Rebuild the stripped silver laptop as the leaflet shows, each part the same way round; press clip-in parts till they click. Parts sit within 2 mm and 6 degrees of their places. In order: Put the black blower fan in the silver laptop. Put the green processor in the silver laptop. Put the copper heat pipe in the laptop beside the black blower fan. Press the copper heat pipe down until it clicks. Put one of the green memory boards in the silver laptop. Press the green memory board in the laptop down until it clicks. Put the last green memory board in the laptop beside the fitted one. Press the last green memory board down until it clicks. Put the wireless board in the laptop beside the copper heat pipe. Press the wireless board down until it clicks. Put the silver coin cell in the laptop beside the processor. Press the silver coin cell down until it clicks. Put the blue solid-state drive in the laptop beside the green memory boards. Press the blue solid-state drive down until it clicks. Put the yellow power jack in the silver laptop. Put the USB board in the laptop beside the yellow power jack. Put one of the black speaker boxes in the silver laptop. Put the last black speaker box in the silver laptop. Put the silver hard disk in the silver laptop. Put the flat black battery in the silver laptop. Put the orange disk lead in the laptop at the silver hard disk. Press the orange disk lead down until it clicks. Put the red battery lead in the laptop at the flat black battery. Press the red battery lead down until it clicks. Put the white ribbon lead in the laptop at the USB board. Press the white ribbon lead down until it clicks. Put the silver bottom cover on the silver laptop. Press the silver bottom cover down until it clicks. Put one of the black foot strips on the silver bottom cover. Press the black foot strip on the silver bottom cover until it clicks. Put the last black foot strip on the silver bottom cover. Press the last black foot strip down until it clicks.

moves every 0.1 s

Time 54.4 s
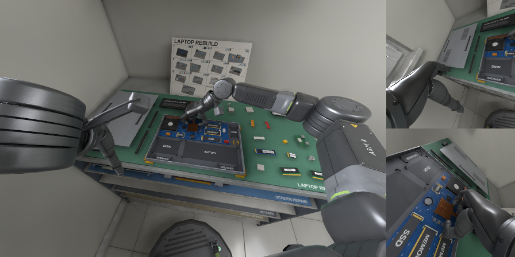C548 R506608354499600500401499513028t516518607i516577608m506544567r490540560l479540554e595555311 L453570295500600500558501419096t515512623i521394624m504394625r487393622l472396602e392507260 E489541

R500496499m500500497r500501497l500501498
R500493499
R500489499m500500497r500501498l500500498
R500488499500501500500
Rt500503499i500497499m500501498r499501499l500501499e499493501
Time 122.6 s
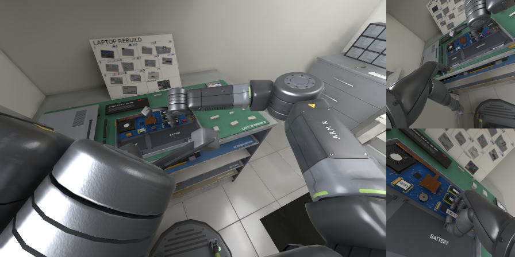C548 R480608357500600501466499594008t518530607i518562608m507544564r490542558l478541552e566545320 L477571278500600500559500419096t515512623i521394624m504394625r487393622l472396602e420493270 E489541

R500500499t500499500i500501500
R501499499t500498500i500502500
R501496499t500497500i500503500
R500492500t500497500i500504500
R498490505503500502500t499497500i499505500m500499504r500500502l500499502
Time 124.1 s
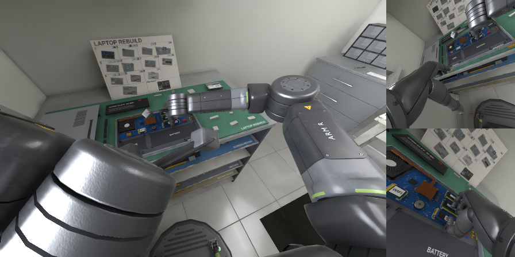C548 R478608363495599512466487593013t515528602i517569608m507543574r490541565l479540559e565547322 L476571279500600500559500419096t515512623i521394624m504394625r487393622l472396602e420494271 E489541

R501519502r500499501
R501512502t503496505r500499501
R501504502t503496506
R501496502t503495506
R501489501t503496506e502490499
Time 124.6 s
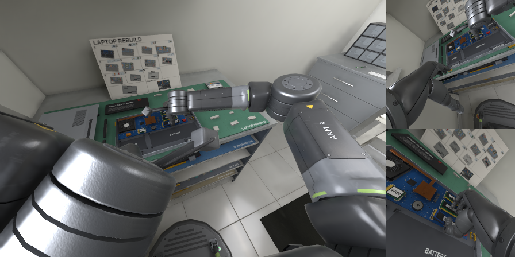C548 R478607363495599510466489593015t517526606i517569608m507543574r490540566l479540559e566546320 L477571278500600500559500419096t515512623i521394624m504394625r487393622l472396602e420493270 E489541

R500484499t502496505
R500480498t500499501
R500482497t498502498
R501487499t498503497
R500493500
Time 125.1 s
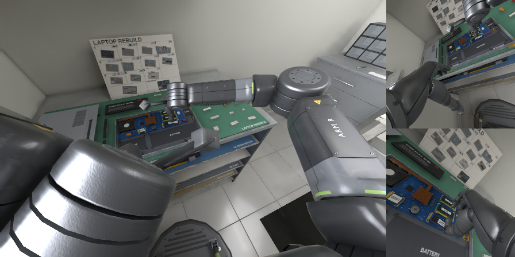C548 R478600362495599511466488593016t517525607i517569608m507543574r490540566l479540559e567541320 L477570278500600500559500419096t515512623i521394624m504394625r487393622l472396602e420493270 E489541

hold
hold
hold
R502503494497503499500
R503508489494505498500
R504514486492507497500
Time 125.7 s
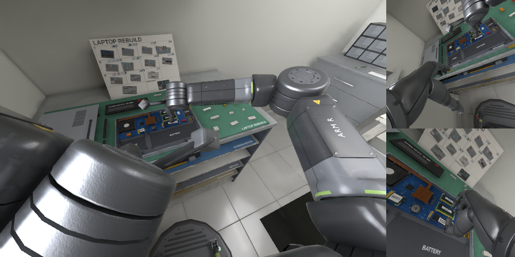C548 R479601361497600508469492595016t517525607i517569608m507543574r490540566l479540559e566542320 L477571278500600500559500419096t515512623i521394624m504394625r487393622l472396602e420493270 E489541

R503517487493507497500
R502517491495505498500
R501513496
R501507499
hold
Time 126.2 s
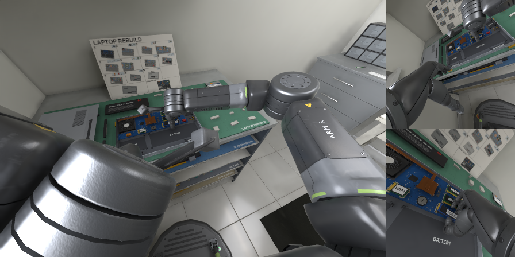C548 R480608357500600501475499597016t517525607i517568608m507543574r490540566l479540559e564545320 L477571278500600500559500419096t515512623i521394624m504394625r487393622l472396602e421493270 E489541

hold
Rt501504499i501495500
R500501499
hold
Rt500502500i500495500
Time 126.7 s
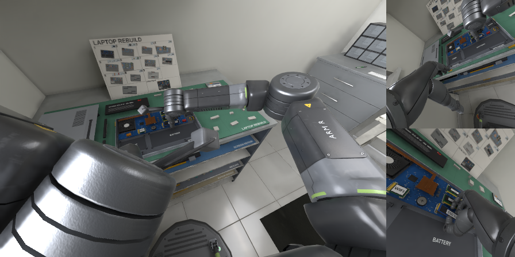C548 R480608357499600501475499597010t518529606i518565607m507543574r490540566l479540559e564545320 L477571278500600500559500419096t515512623i521394624m504394625r487393622l472396602e420493270 E489541

Rt499497500
Ri500495500
Rt500500499i500499500
Rt500504499i500498498m500500497r500500497l500500498
hold
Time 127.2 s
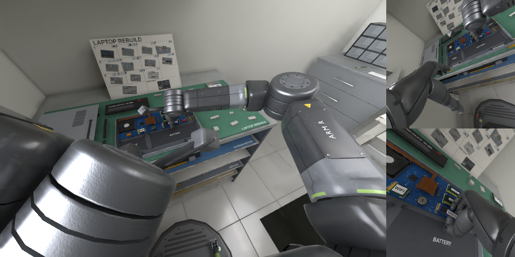C548 R480608357500600501475499597009t517528606i518562607m507543573r490540565l478540559e564545320 L477571278500600500559500419096t515512623i521394624m504394625r487393622l472396602e420493270 E489541

Rt501504500i501497499m500500497r500500497l501500497
Ri501496499m500500497r500500497
Rm500500497l501501498
Rt500502499m500500497r500500497l500500498
Rm500500497r500500497l500500498
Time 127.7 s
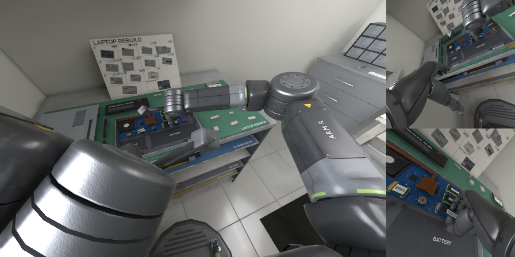C548 R480608357500600501475499597008t518530606i518563608m507543568r490540561l479540555e564545320 L477571278500600500559500419096t515512623i521394624m504394625r487393622l472396602e420493270 E489541

hold
Rm500501498r499501498l500501498
R500498499
R500496499
R500494500500497500500m500500499r500502499
R500493500500495500500
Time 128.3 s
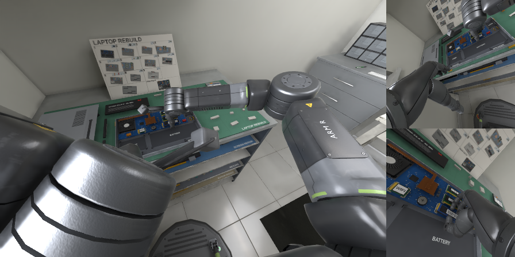C548 R480607357500600500473500596009t518530607i518563608m507544565r490542557l478541553e564544320 L477571278500600500559500419096t515512623i521394624m504394625r487393622l472396602e421493270 E489541

R500495499500494500500e506494499
R500497499500493500500
hold
hold
hold
R501500499
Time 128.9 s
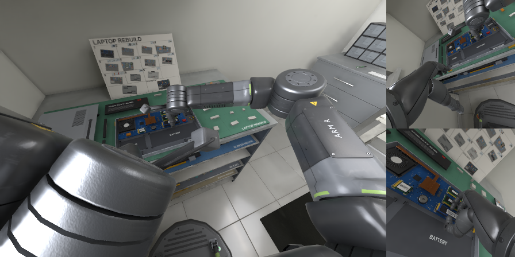C548 R480606357500600500466500594009t518530607i518563608m507544564r490542557l478541552e566543320 L477570278500600500559500419096t515512623i521394624m504394625r487393622l472396602e420493269 E489541

R501502499
R501503499
R500502500
R500502500
R500502499
